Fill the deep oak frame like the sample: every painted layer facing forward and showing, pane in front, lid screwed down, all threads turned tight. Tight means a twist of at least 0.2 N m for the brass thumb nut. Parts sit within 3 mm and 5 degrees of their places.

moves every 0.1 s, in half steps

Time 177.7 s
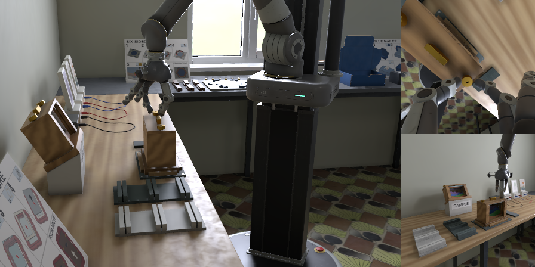C516 R461602665498600502420498559030t500472676i530620661m500526678r470619661e530463646

R500500500499394498500i500505496r500503498
R502500499499392498500r500502499
R500500500500392500500
R500502500500400500500i500504496
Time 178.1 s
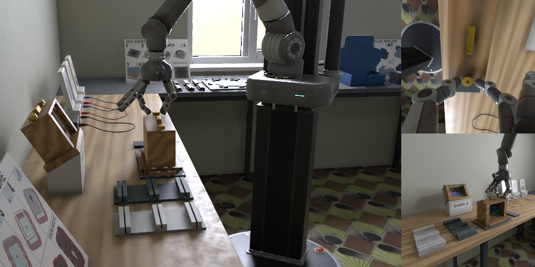C516 R461602665498600500405498470030t500472676i530622659m500526678r470624658e529461655

R502500499500440500500r500501499
R500500500500482500500i500503497
Ri500504496
hold
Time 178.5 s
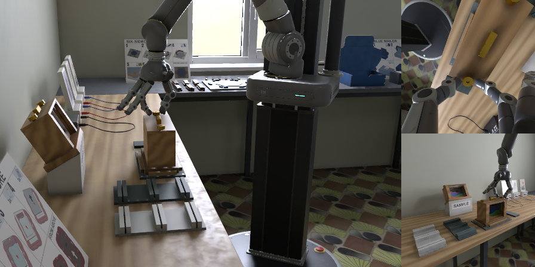C516 R461602665498600499416498445030t500472676i530622660m500526678r470623658e529461658

Rt500506500i500503497m500495500
Rm500494500
Rt500506500m500494500
R500500500500502500500t500502499m500498499
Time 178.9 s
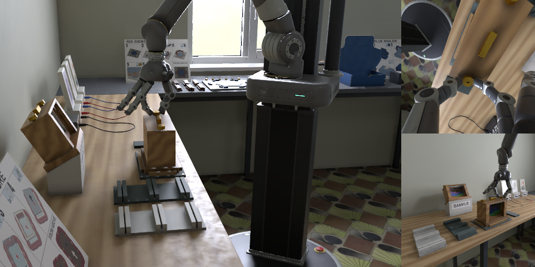C516 R461602665498600499416498446022t500476677i530621660m500521679r470623658e529461658

R500500500500508500500t500505498i500503497m500494498r500500499
R500500500500526500500t500509496i500499501m500488495r500497503
R500500500500544500500t500511496i500495504m500485494r500493506
R500500500500556500500i500493506r500492506
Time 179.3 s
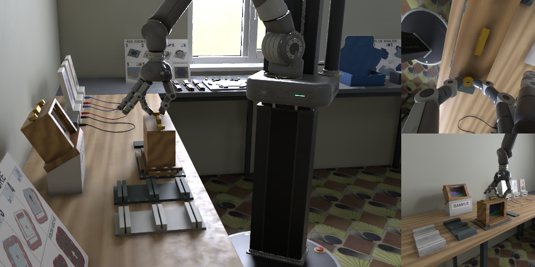C516 R461602665498600500407498463020t500477676i530618663m500520678r470619662e529461656

R500500500500566500500i500492506r500491506
R500500500500582500500i500493505r500493505
R500500500500594500500r500492505
R500500500501598502500i500499501r500492505
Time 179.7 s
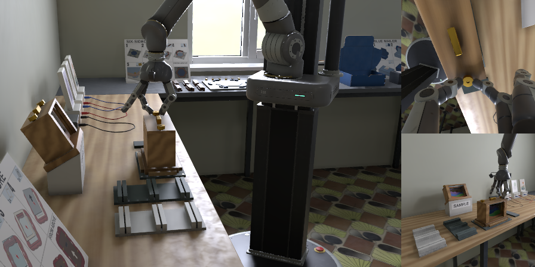C516 R461603666499600501403499523019t500477676i530607671m500520677r470609669e529463650

R498500501501600502500
R498500501500600500500r500495503
R498500501500600500500r500495502e500520448
R498500501500600500500
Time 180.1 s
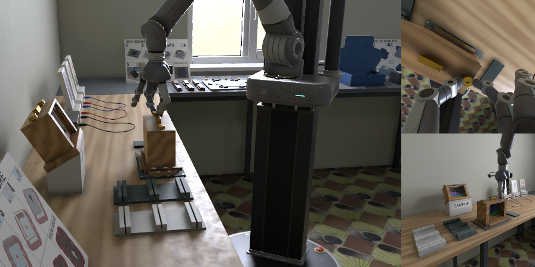C516 R461603665499600502447498585019t500477676i530608670m500519677r470601674e530466640

R499500502500600500500r500497501
R499500502500600500500t500511496r500495502
R499500502502598499500
R499498504502600499500
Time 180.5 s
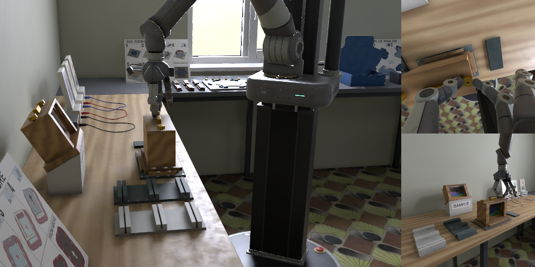C516 R461603665501600502521498598019t500477676i530608670m500519677r470596676e530472628

R499500504500600500500
R499500504500600500500
R499498504502592499500
R499500504502556499500
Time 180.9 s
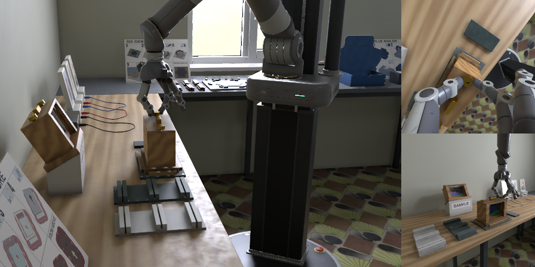C516 R461602665502600501582498557019t500477676i530608670m500519677r470595676e529481617

R501500504500518500500
R502498506500502500500
hold
Rt500508498m500490497
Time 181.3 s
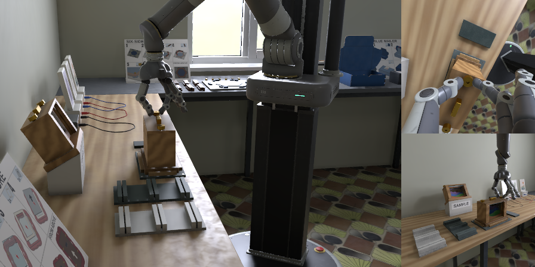C516 R461603665502600501587498549019t500477676i530608670m500520677r470595676e529482615

Rt500503499m500496499
R501498504t500499500m500501500
R501498504500496500500t500498500m500502500
R501498504500490500500t500497500m500503500
R501498502500474500500t500497500
